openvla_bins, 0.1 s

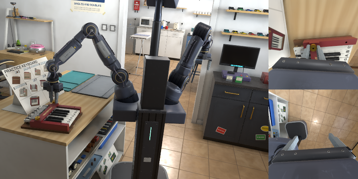R 515 -166 1776, -8 93 35, 100 5 8, 110. L -504 71 1441, -7 93 35, 96 16 -22, 23. Base. Camera 1544, 8 -93 -35

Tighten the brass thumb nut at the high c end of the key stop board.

128 128 128 128 128 128 255 128 128 128 128 128 128 1 128 128 128
